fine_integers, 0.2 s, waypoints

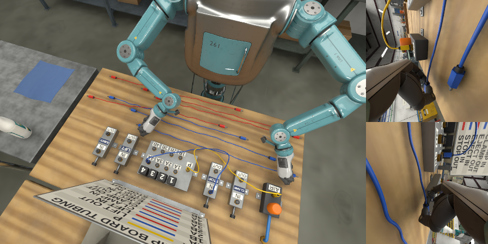R 496 -279 20, 1 -74 -67, 100 1 0, 2, tips 18 34 106, 22 58 108, 7 44 64. L 495 440 20, -1 74 -67, -100 -1 0, 2, tips 18 -34 107, 18 -58 108, 6 -44 64. Base. Camera 746 30 806, -39 -14 -91, -33 94 0
49648,-27887,1987,17214,17350,-7563,154,1848,3427,10622,2207,5770,10780,651,4393,6351,49461,44019,1971,-17373,17253,7691,210,1849,-3366,10676,1833,-5791,10760,634,-4362,6374,0,0,0

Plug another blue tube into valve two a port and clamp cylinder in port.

49739,-27929,2488,17212,17339,-7578,0,1891,4570,10055,2049,4796,10252,651,4493,6151,49460,44020,2471,-17379,17247,7696,0,1853,-4464,10052,2041,-4798,10219,634,-4461,6173,-1,9,2
